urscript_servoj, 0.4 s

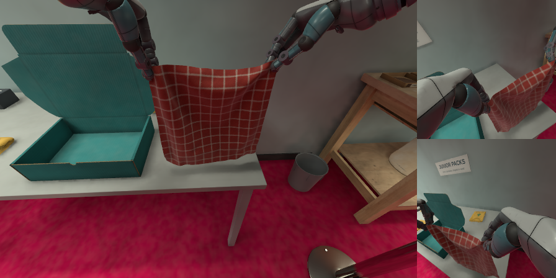R joints 138 75 -80 122 104 -57 57, 629 -197 368, -8 62 -78, 99 13 0, 0, tips 19 56 151, 30 68 154, 6 67 154. L joints 129 51 -62 125 81 -88 69, 625 87 365, -2 -23 -97, -99 15 -2, 0, tips 17 -51 154, 27 -64 155, 6 -62 155. Torso joints 334. Base. Head -5 42. Camera 248 -7 490, 74 -7 -67, -9 -100 0
servoj([2.4042, 1.3098, -1.3931, 2.1347, 1.8092, -0.9874, 0.9895]) # right
rq_move(255) # right
set_thumb([0.019, 0.056, 0.151]) # right
set_index([0.030, 0.068, 0.154]) # right
set_middle([0.006, 0.067, 0.154]) # right
servoj([2.2520, 0.8899, -1.0862, 2.1797, 1.4174, -1.5319, 1.2119]) # left
rq_move(255) # left
set_thumb([0.017, -0.051, 0.154]) # left
set_index([0.027, -0.064, 0.155]) # left
set_middle([0.006, -0.062, 0.155]) # left
set_torso([0.334])
set_base([0.000, 0.000, 0.0000])
set_head([-0.0886, 0.7340])

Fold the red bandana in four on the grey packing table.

servoj([2.3962, 1.3519, -1.3889, 2.2035, 1.8038, -0.9697, 1.0265]) # right
set_thumb([0.025, 0.076, 0.142]) # right
set_index([0.030, 0.051, 0.147]) # right
set_middle([0.006, 0.060, 0.150]) # right
servoj([2.2955, 0.8973, -1.1165, 2.2411, 1.4192, -1.6045, 1.2223]) # left
set_thumb([0.025, -0.083, 0.141]) # left
set_index([0.029, -0.044, 0.146]) # left
set_middle([0.007, -0.051, 0.149]) # left
set_head([-0.0904, 0.7322])
